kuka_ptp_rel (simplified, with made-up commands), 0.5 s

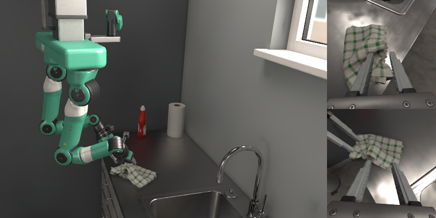R joints 45 -23 140 -129 108 -63, 223 -168 155, 52 53 -68, 66 -75 -8, 44. L joints -25 -18 124 -152 71 -40, 233 -26 96, 31 -63 -71, -90 -44 0, 34. Torso joints 449. Base. Camera -408 -1464 927, 50 80 -33, 86 -51 6

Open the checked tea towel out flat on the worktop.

L: PTP_REL {A1 0.07, A2 -0.44, A3 0.22, A4 0.36, A5 -0.61, A6 -0.19}
